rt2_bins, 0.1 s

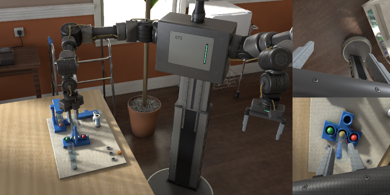R 470 -471 159, 0 0 -100, -94 33 0, 29. L 489 393 378, 0 0 -100, 0 -100 0, 110. Base. Camera 1552 353 1091, -79 -32 -52, -39 92 4

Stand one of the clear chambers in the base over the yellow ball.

0 128 128 127 128 128 127 192 128 128 128 128 128 128 0 128 128 128
